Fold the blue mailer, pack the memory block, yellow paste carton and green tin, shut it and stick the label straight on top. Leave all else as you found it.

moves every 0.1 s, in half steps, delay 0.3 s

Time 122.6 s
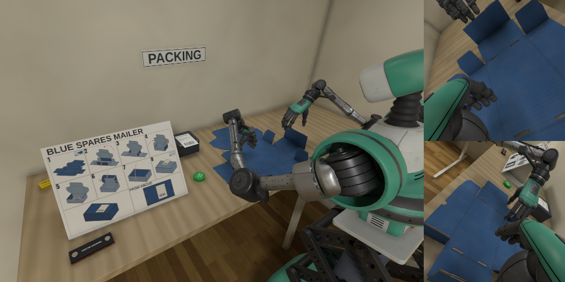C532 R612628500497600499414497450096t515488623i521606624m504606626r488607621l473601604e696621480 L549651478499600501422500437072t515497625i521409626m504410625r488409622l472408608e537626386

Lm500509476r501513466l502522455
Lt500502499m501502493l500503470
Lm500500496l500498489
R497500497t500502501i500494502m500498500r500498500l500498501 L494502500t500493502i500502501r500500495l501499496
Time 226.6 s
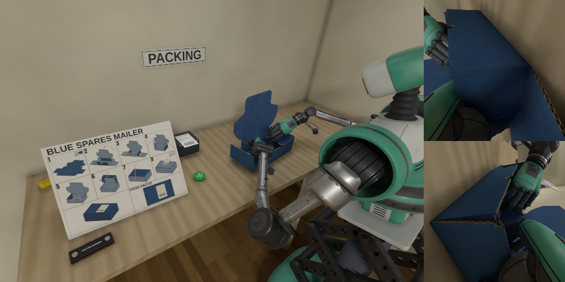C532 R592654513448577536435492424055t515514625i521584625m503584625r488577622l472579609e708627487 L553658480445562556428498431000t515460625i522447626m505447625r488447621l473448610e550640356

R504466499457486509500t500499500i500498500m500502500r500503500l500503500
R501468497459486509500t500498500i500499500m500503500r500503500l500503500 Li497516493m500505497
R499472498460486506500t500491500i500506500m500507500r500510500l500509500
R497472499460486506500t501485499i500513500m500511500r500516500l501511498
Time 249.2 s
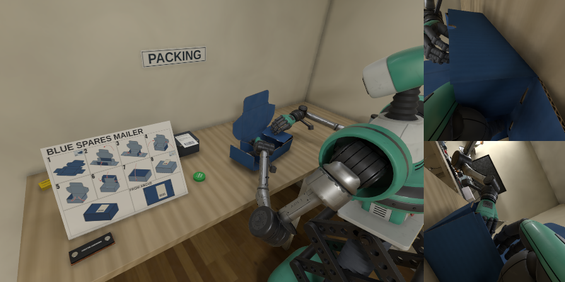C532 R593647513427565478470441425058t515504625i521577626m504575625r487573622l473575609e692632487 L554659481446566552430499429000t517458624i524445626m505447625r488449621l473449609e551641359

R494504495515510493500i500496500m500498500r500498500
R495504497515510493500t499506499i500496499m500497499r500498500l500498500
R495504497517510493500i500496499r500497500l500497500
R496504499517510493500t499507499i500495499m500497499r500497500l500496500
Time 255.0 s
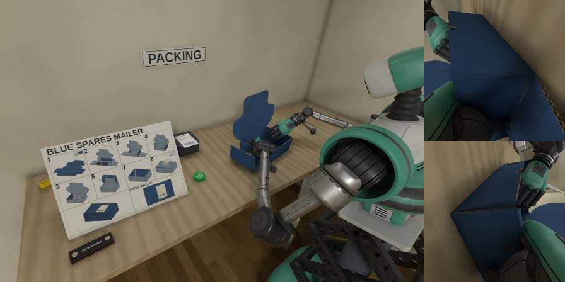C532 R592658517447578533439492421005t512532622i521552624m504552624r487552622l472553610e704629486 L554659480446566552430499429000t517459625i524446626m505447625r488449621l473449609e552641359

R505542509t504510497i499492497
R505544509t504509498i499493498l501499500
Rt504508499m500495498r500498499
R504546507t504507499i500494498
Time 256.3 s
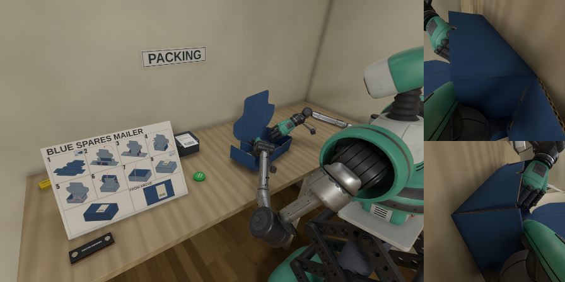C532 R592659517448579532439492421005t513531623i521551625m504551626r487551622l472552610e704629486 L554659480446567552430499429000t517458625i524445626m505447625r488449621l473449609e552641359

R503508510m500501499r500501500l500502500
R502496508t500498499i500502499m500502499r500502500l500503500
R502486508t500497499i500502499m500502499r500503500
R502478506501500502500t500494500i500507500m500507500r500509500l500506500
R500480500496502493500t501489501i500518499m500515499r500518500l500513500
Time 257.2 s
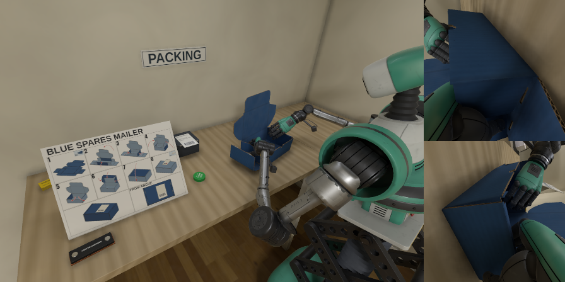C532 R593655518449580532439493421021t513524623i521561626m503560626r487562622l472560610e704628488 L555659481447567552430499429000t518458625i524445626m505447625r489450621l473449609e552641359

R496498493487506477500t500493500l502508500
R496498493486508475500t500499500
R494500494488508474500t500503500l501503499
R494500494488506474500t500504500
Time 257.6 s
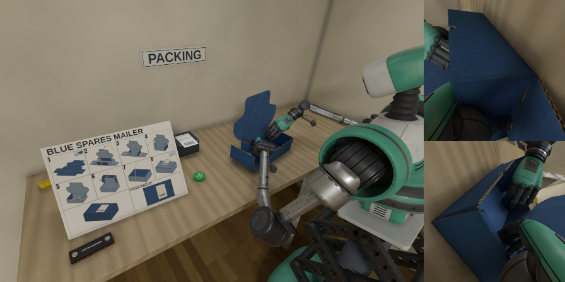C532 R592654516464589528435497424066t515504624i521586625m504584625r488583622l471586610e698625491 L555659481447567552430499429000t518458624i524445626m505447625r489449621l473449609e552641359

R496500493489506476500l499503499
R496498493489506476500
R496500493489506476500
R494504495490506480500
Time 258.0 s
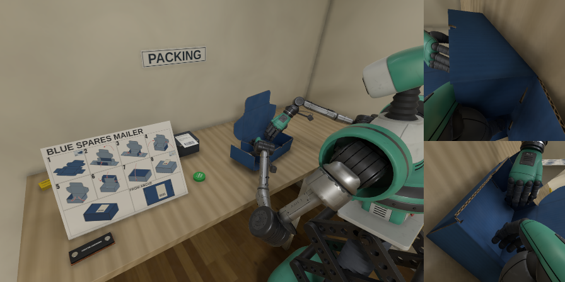C532 R592654514483596521431503428069t515504624i521588625m504588625r487589621l473590609e691622494 L555659481447567552430499429000t518458624i524445626m505447625r489449621l473449609e551641359

R497510497494504487500
R499516498
R500518500499500498500 Lt504474487
R498514501
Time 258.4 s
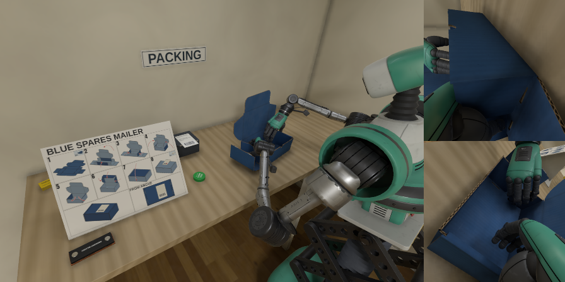C532 R592654513500599513429509431068t515505624i521588625m504588625r487589621l473589609e683619495 L555659481447567552430499429000t518458624i524445626m505447625r489449621l473449609e551641359

hold
hold
hold
R501508502
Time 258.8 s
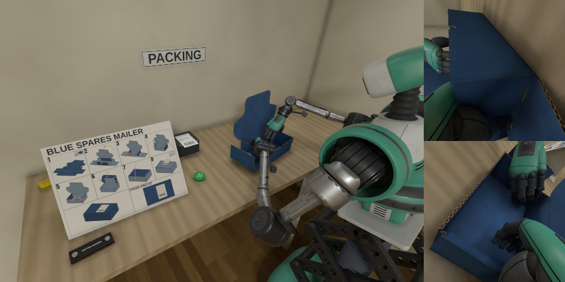C532 R592657512503599512429511431068t515505624i521588625m504588625r487589621l473589609e682620495 L555659481447567552430499429000t517458624i524445626m505447625r489449621l473449609e551641359

R500518500
R500524500
R500520500
R501520502
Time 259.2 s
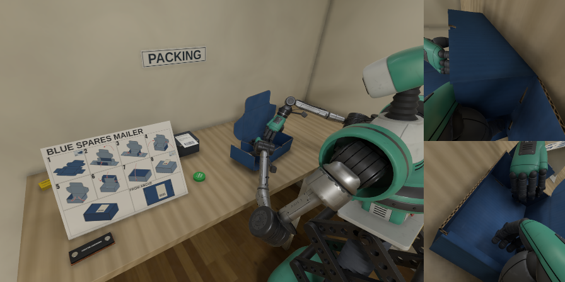C532 R592658512503599512429511431068t515505624i521588625m504588625r487589621l473589609e682620495 L555659481447567552430499429000t517458624i524445626m505447625r489449621l473449609e551641359

R501522502
R501522502
R501522502t501501500i500501501
hold
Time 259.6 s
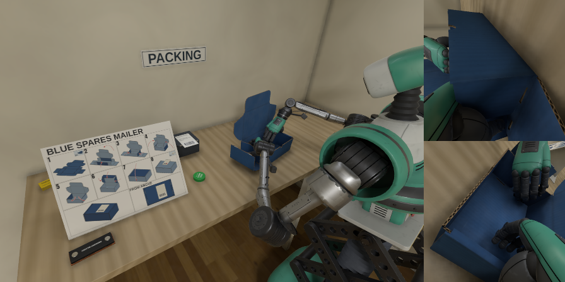C532 R592659512501599511429509431068t515505624i521588625m504588625r487589621l473589609e682621494 L555659481447567552430499429000t517458624i524445626m505447625r488449621l473449609e551641359

hold
R501524502 L500512500501500502500t502486495i497511496m500502499r500501499
L501510502t500501500i500501500m500501500r500501500
Ri500503500 L501508502500500500500i500499500m500499500r500499500l500499500
L499506503t500501500i501499500m500498500r500498500l500498500
L499502503500500500500t500501500i500498500m500497500r500497500l500497500
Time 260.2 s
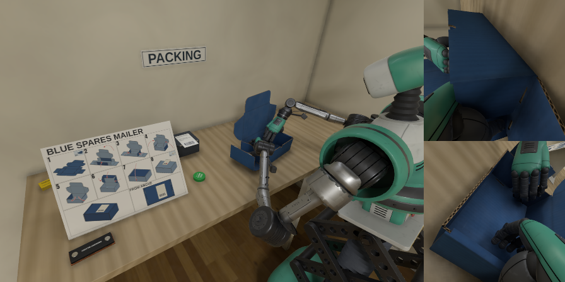C532 R592659512501599511429508431067t515505624i521587625m504588625r487589621l473589609e682621494 L555659481447567552430499429000t517458624i523445627m505447625r488449621l473449609e551641359

Ri500504501 L499500503500500500500t500502500i500497500m500497500r500497500l500496500
L497500503500500500500t499509499i499491498m500491500r500491501l500492500
Rt500501501 L497498505498500501500t499516499i499486499m500487500r500491500l498486501
Ri500505500 L497496503497500499500t498523498i498484499m500483500r500486500l499485501
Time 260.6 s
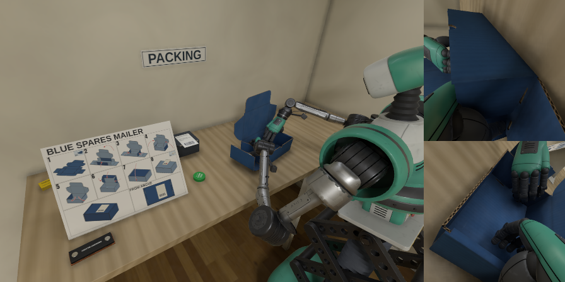C532 R592659512501599510429508431067t515505624i521587625m504588625r487589621l473589609e682621494 L555660481447568550430498429002t517461625i524443627m505445625r488447621l473447609e551641360

Rt499501501 L499492503t499521499i498484500m499483500r500485500l499484501
L500482500t499517500i499484499m499481500r499481501l498479500
Rt500502500i500502500m500499501r500496500l500497500 L504474499t500515501i499483500m499481500r499478501l500482499
Rt500506500i500499500m500498501r500495500l500496500 L503470497t500515501i500483500m500481500r500482501l501483497
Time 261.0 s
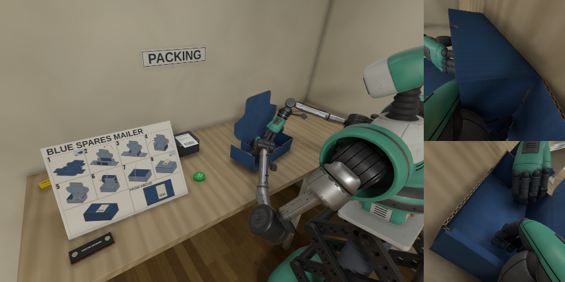C532 R592659512501599510429508430067t515505625i521587626m504588625r487589621l473589609e682621494 L555659481447569550430498429029t516475624i523430626m505432625r488437621l472434610e551641361

Rm500498500r500495500l500497500 L503470497t500516500i500483500m500482500r500479500l502486495
Rl499501499 L503468495499500498500t500516499i500488500m500485500r500484499l501487495
Rl499503498 L503464495499502496500i500492499r500488499l500490495
Rt500501500m500501500l499504498 L498456492496506489500i500495499r500493499l499493497
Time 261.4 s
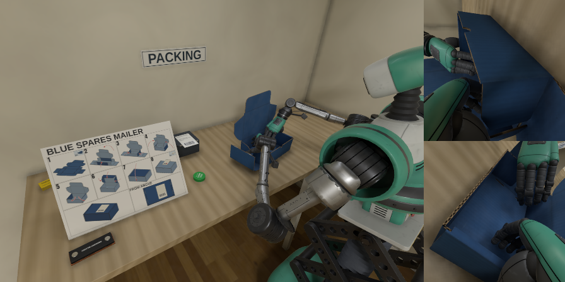C532 R592659512501599510428508431065t515507625i521587626m504587626r488586621l473584611e682621494 L556654480447569550430498429072t515497624i521410626m504409625r488412622l472411609e550640361

Rt500499500i500501500l499504498 L492450488494508481500r500496500
Rt500498500l499504498 L490442486492510475500
Rt500497500l499503498 L486440483492512473500
Rm500501500l499503498 L478442477495512476500
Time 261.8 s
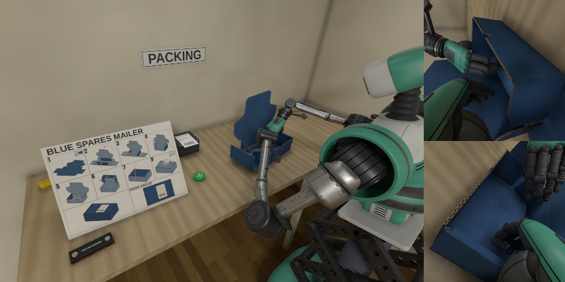C532 R592659512501599510428508431062t515509625i521587625m504586625r488583621l474582611e682621494 L556645478451572550429500430096t515512623i521396625m504394625r488396622l473397603e547637362

Ri500502500l499503498 L473450473496508480500e484482490
Rt500499500l499504498 L468466470497506484500
Rl499504498 L468482472500506487500
Rl499504498 L471500475503506482500
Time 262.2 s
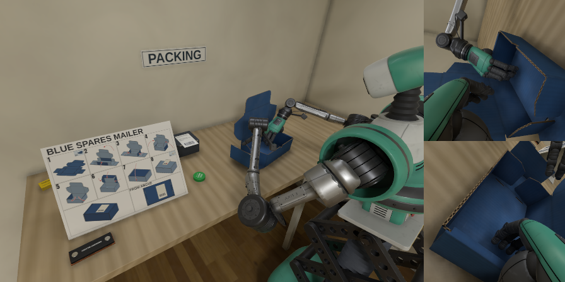C532 R592660512501599511428508431066t515506625i521587625m504587625r488583621l474582611e682621494 L554633474469581550424510436096t515512623i521394624m504394625r488393622l472397603e542631362

Rl499503498 L476514482505508475500
Rl499503498 L477522488506510471500
Rl499503498 L480526489505512469500
Rl499504498 L482528491507512469500
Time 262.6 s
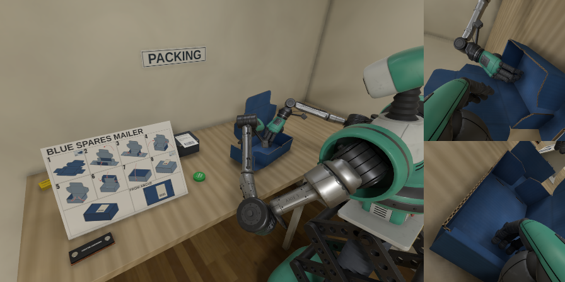C532 R592660512501599511428508431067t515505625i521587625m504587625r488583621l474582611e682622494 L549628467481583552423520440096t515512623i521394624m504394625r488393622l472397603e540630357

Rl499504498 L482528491507512469500
Rl499504498 L482528491507512469500
Rl499503498 L481530491507512469500
Rl499503498 L483534493506510471500
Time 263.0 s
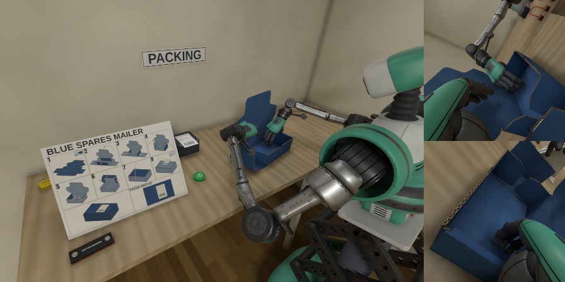C532 R592660512501599511428508431068t515504625i521587625m504587625r488583621l474582611e682621494 L546632464504582557425540448096t515512623i521394624m504394625r488393622l472397603e544634354

Rl499503498 L486540496506510473500
L497562503506510477500
L506578513506506486500
L520558523505504490500
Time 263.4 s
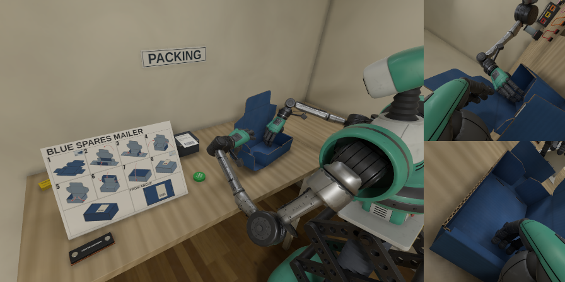C532 R592660512501599511428508431068t515504625i521587625m504587625r488583621l474582611e682621494 L543638462527575560432559457096t515512623i521394624m504394625r488393622l472397603e549638355

L525524528506502494500
L519492521505502496500
L510474514503502495500
L508458512
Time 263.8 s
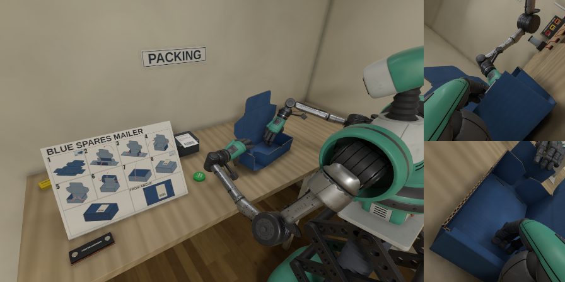C532 R592660512501599511428508431068t515504625i521587625m504587625r488583621l474581611e682622494 L545651464540567562438570464096t515512623i521394624m504394625r488393622l472397603e554643360

L514452517501500497500
L520454525
L528462531t499498501
L533472538
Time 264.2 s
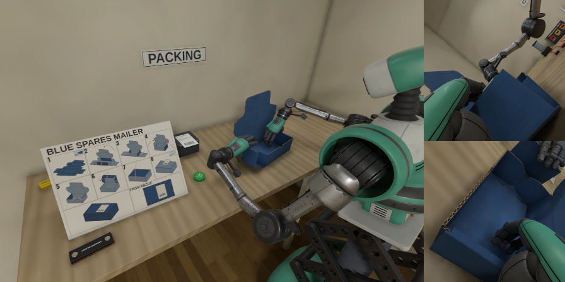C532 R592660512501599511428508431068t515504625i521587625m504587625r488583621l474581611e682621494 L549646467543564564440573466096t515513623i521394624m504394625r488393622l472397603e555644362

L536486541499500503500
L535500539497498503500t499496501
L531508534497498503500
L517508522t500496501
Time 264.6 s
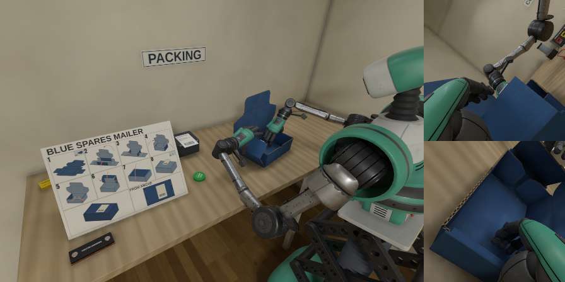C532 R592660512501599511428508431068t515504625i521587625m504587625r488583621l474581611e682621494 L555637473543564564440573467096t515515622i521394624m504394625r488393622l472397603e554643366

L504504511t501496502
L499504504
L499504503500500500500
hold
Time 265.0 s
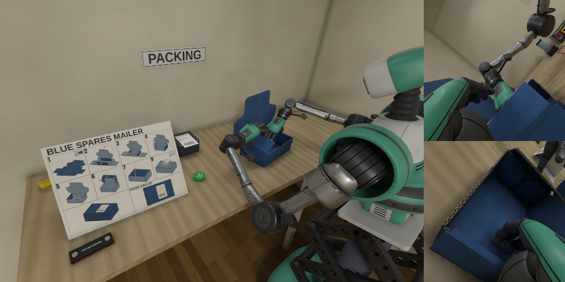C532 R592660512501599511428508431068t515504625i521587625m504587625r488583621l474582611e682621494 L561637479540566563439571465096t514513622i521394624m504394625r488393622l472397603e555644370

L502502506e496496499
L504502507
L502502508
Lt501497501
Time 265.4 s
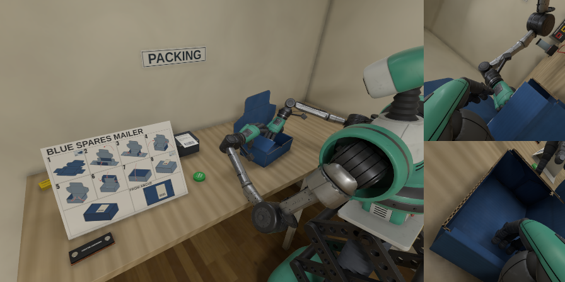C532 R592660512501599511428508431068t515504625i521587625m504587625r488583621l474582611e682621494 L561638479540567563439571465096t515511623i521394624m504394625r488393622l472397603e555644370

Lt501496501
Lt501495501
L499504504t501495502i500502501m500503500r500503500l500503502
L498508501504500501500t500496502i500508501m500508500r500508500l500507504
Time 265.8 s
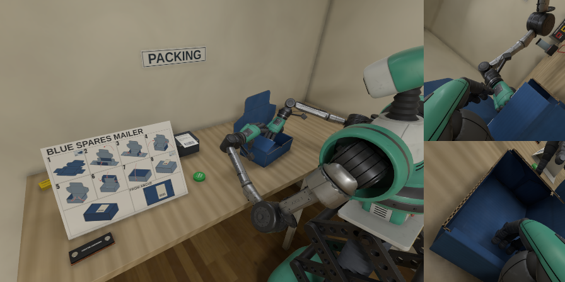C532 R592660512501599511428508431068t515504625i521587625m504587625r488583621l474582611e682621494 L562637480540567563438570464096t515514622i521394624m504394625r488393622l472397603e554643370

L497512497509500501500t500497502i500511501m500512500r500512500l500510505
L495514497513500500500i500510500m500512500r500511500l500509504
L495514497513500502500i500506499m500512500r500511500l500509503
L494514495511500503500t501500500i500507499m500512500r500512500l500510502
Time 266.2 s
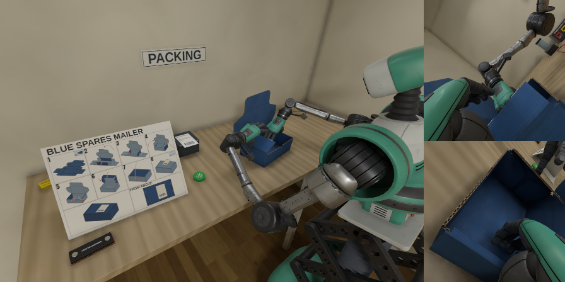C532 R592660512501599511428508431068t515504625i521587625m504587625r488583621l474582611e682621494 L561638480540566564438570465096t515513623i521397625m504397625r488397622l472400605e555643370

L494514495511500503500i500511500m500506500r500510500l500505501
L495514497509498503500m500505500r500505500l500503500
L496512499506498506500i500504500m500503500r500503500
L496512501503498510500t500490503m500501500r500504500l500504500
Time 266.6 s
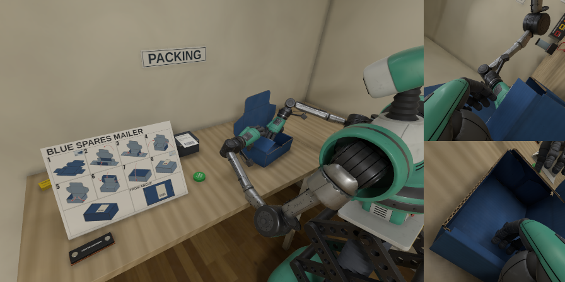C532 R592660512501599511428508431068t515504625i521587625m504587625r488583621l473582611e682621494 L561640478538561569436572471086t515512623i521409626m504412625r488411622l473413609e557645368

L497514503499496511500t500487503i500501500m500501500
L497514505497496511500t500487503i500502500m500501500
L499512504497496511500
L497512505499496511500i500502500r500501500l500501500
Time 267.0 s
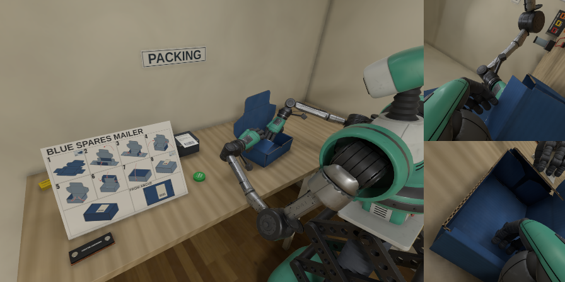C532 R592660512501599511428508431068t515504625i521587625m504587625r488583621l473583611e682621494 L560642478534560573433570474080t515512623i521417626m504417625r488418622l473416609e559646366

L497514505499496511500i500503500m500501500
L497514503497496511500t500497500r500502500l500502500
L497512503497496511500m500501500
Li500502500m500501500
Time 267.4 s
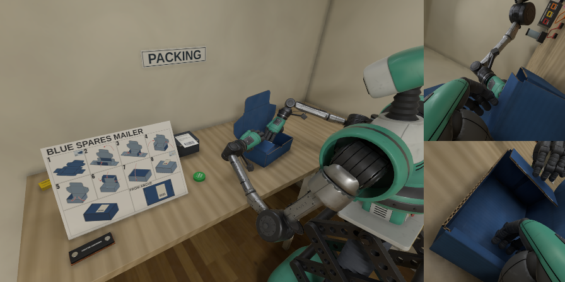C532 R592660512501599511428508431068t515504625i521587625m504587625r488583621l473583611e682621494 L559645478526563573428564471068t515501626i521418626m504418625r488421622l473419610e558646364

L499504504t500498500i500503500m500502500r500502500l500501500
Ll500501500
L499504503l500502500
Lt500497500m500502500r500501500
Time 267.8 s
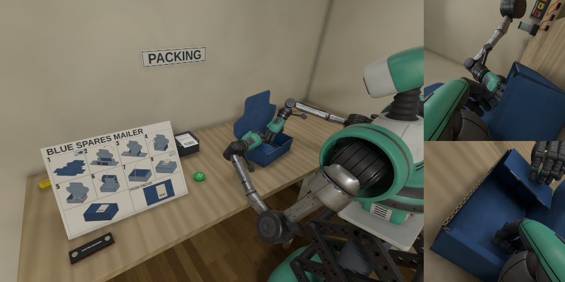C532 R592660512501599511428508431068t515504625i521587625m504587625r488583621l473583611e682621494 L559646478520566573425558468064t515498626i521420626m504419625r488422622l473420610e558646363

L499504504499498503500
L500506506497494509500i500502500r500501500l500501500
L500510506494490514500t500497500i500503500m500501500r500502500l500501500
L500510506493490517500l500502500
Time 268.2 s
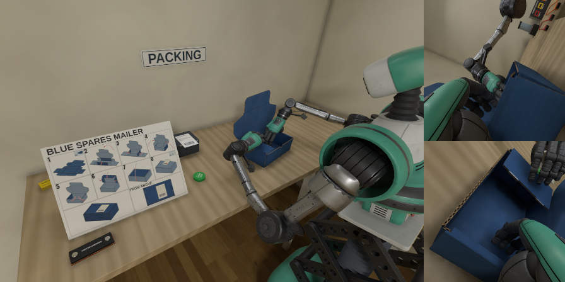C532 R592660512501599511428508431068t515504625i521587625m504587625r488583621l473583611e682621494 L559647478520566573425558468062t515498626i521421626m504421625r488424622l473422610e558646363

L498510507493490517500i500503499m500501499
L498510507492488515500t501498499i500503499m500502499r500502500l500502500
L497510505492488515500t500497500m500502500
L497510505492490515500t500496500l500502500
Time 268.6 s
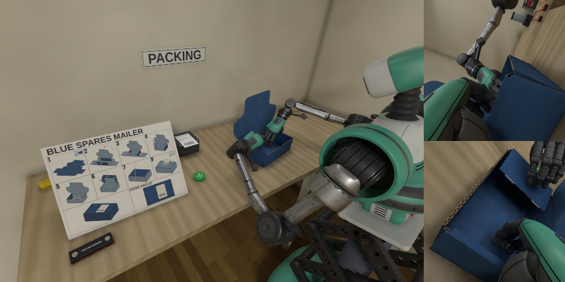C532 R592660512501599511428508431068t515504625i521587625m504587625r488583621l473583611e682621494 L559648478509570571422549462058t515495626i521423626m504422625r488426622l473423609e557645361

L495510506492490515500t500495500i500503500m500503500r500503500l500503500
L495508506492488515500
L495510506492488515500i500504500m500503500r500503500l500503500
L494512506491488513500t500496499i500506500m500504500r500504500l500504500
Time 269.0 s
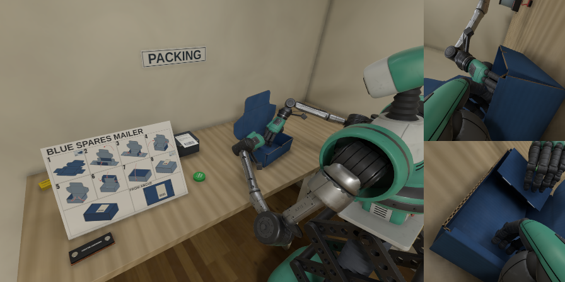C532 R592660512501599511428508431068t515504625i521587625m504587625r488583621l473583611e682621494 L558650479495574567420538453053t515493625i521425625m504424625r488427622l473425609e555644360

L492516507490488514500
L489520505488486516500
L489518505488486516500
L490512503491490513500t500495500i500510499m500505500r500504500l500504500
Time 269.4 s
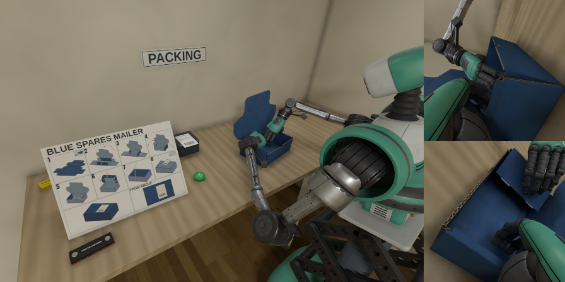C532 R592660512501599511428508431068t515504625i521587625m504587625r488583621l473583611e682621494 L558651479482576562421527445048t515489625i521424625m504428625r488431622l473429609e554643359

L492510502495494510500t500494500i500510499m500506500r500505500l500505500
Lt500493500i500510499m500506500r500505500l500505500
Lt500492499i499510499m500506500r500505500l500506500
Lt500491498i499511498m500506499r500505500l500505500
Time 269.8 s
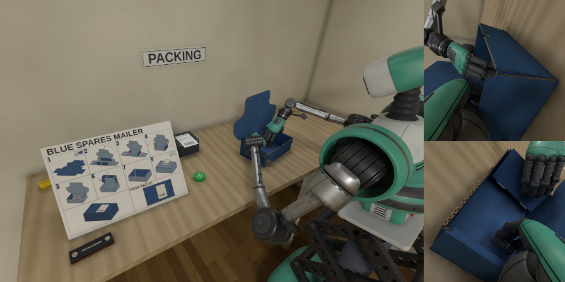C532 R592660512501599511428508431068t515504625i521587625m504587625r488583621l473583611e682621494 L556654480469578554424514436041t515486624i521428625m504431625r488434622l473432610e554643361

Lt500491498i499512498m500506499r500506500l500506500
L496502501t501491498i500513497m500506498r500505500l500505500
Lt501491499i500513497m500506499
Lt501489498i499514497m500507499r500503500l500503500
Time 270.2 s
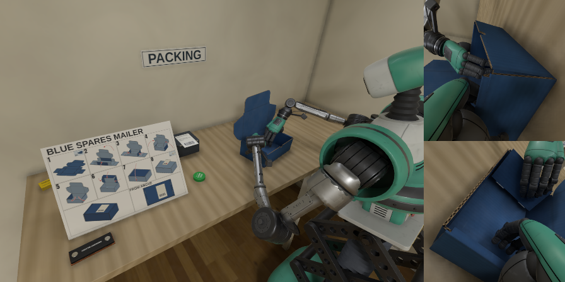C532 R592660512501599511428508431068t515504625i521587625m504587625r488583621l473583611e682621494 L555654480466578553425511435025t515476624i521434626m504438625r488440622l473439610e554643361

Lt501487497i499514496r500503499
Lt501485496i499516496m501508498r500504499l500503500
Lt502483495i499516495m501508497l500503500
L492504500498502501500t502482495i499516495
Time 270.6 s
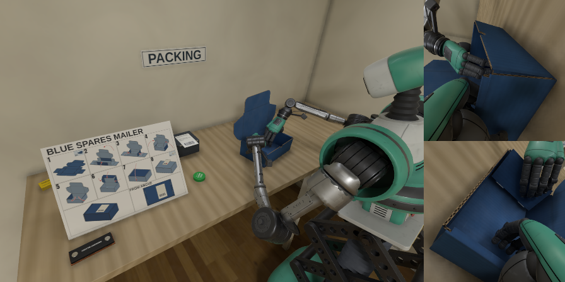C532 R592660512501599511428508431068t515504625i521587625m504587625r488583621l473583611e682621494 L556654480466578553425511435021t515475623i522437626m504441625r488445622l473444610e554643361

L490504501t502481495i499516495m500508497r500503498
L489504499499502503500
L487504500499504503500t502481494i498517494m500509496r501504498
L487504500499504503500
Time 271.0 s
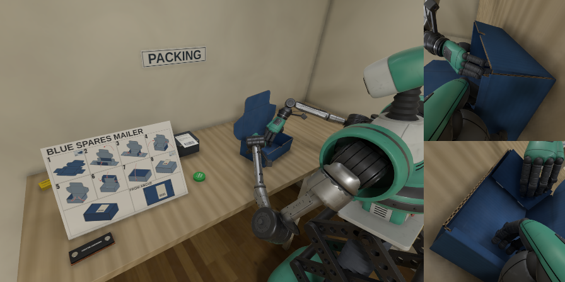C532 R592660512501599511428508431068t515504625i521587625m504587625r488583621l473583611e682621494 L555655479466578553424511436018t515473623i521439626m504442626r488446622l473447610e554643361

L487504500499502503500t503481494i498518493m501510496
Rl499502498
Rt500501500l499502498 Lt503480494i499519493m501511495
Rt500502500l499502498 L490502501
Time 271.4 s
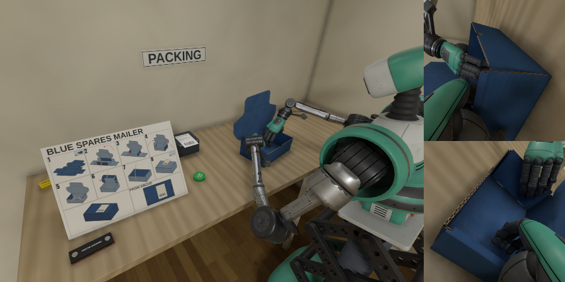C532 R592660512501599511428508431068t515504625i521588625m504587625r488583621l473583611e682621494 L555655479466578553422509438014t515470623i521440626m504443626r488446622l473448610e553642361

Ri500500501 Lt503479493i499519492m500511494r500505498
Rt500501500i500501501 Lt503478492i500520492
L490504501
L490512501t504477491i500520491m500512494r501506498
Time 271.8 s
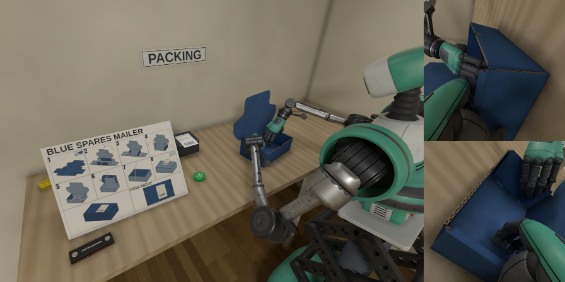C532 R592660512501599511428508431068t515505625i521588625m504587625r488583621l473583611e682621494 L554655479466578553422508438012t515469623i520441626m505443626r488446622l473448610e552642361

L487520500
L485526500500500500500t504479492i500518492
Rt500499500 L485530500t505481493r501507497l500501499
L484536503
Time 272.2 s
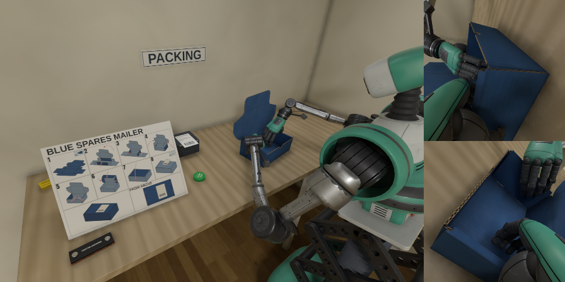C532 R592659512501599511428508431067t515505625i521587625m504587625r488583621l472585609e682621494 L554655479466577553422508438010t515468622i520442626m504444625r487446622l473448610e552642361

R501526502 L486538502t504481493m501507497r501504498
L486534502t504478492i499516494m501509497l501502499
Rt501501500
Rt501502500i501500500
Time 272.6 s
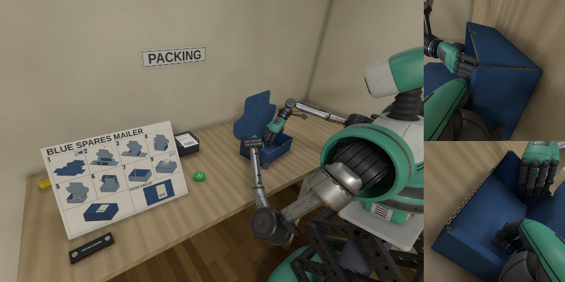C532 R592659512501599511428508431068t514505625i520588625m504587625r488583621l472585609e682621494 L553657479465576555421508439003t514465621i520447624m504447624r487447621l472447609e553642360

Rt501503500 L486530502
Rt500502500
hold
Rt500499500i501501501 L486530502t505481493
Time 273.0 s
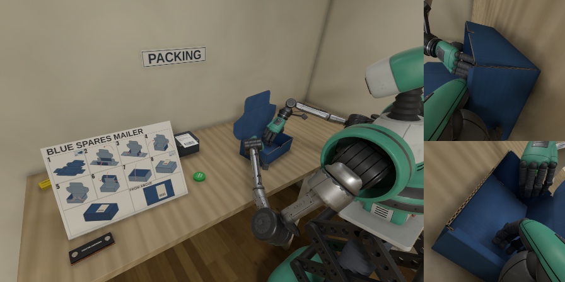C532 R592660512500599511428508431067t515506624i520588625m504587625r488583621l472585609e682622494 L553658479465576554422508438003t512465621i517447625m504447625r488447622l471446609e553642360

L488536502t505483495i503514495m500509497r500503499
L489540504t505485496i503513495m500508497
L489546504t505487496i502512495l502502500
L488548502t505487496m501507497
L488548502t504487496i498510495m501506497
Lt504488497i498510496
Ll501502499
